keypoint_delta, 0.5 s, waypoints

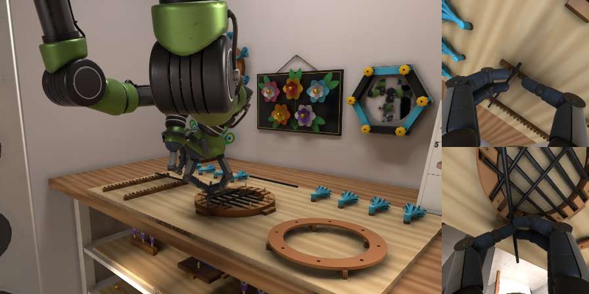R -29 246 809, 7 100 -1, 100 -7 0, 0, tips 0 -9 129, 12 5 131, -12 5 131. L -124 252 1050, 10 97 24, -29 26 -92, 17, tips 0 18 129, 12 -17 131, -12 -16 131. Base. Camera 1048, 0 17 99, 100 2 0

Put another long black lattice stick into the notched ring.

R541500579502500501493499476t500516489i500486490m500486490 L442502565508499496530502473t500500500i500501500m500500500 B500500500
